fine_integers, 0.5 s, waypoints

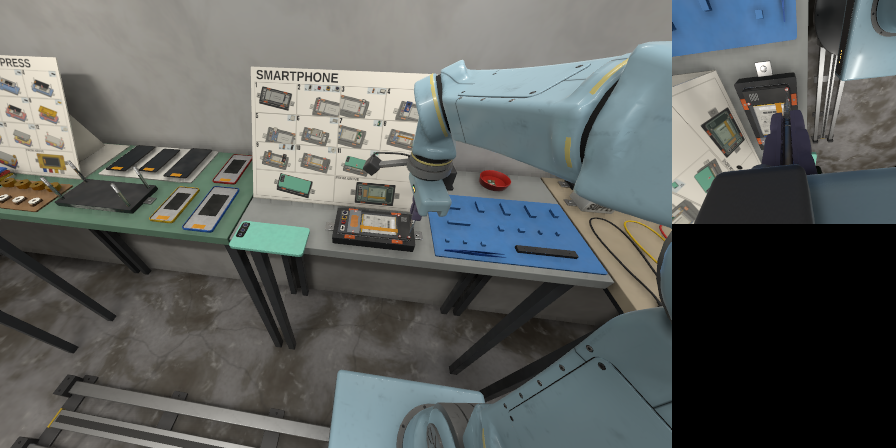R 388 94 102, 0 -2 -100, -100 -10 1, 7. Base. Head 8 46. Camera 20 196 426, 69 10 -72, 14 -99 0
38838,9426,10241,23177,-20974,130,696,0,0,0,1406,8022

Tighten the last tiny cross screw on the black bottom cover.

38590,9616,10271,30415,-7337,133,47,1,-14,0,1402,8025
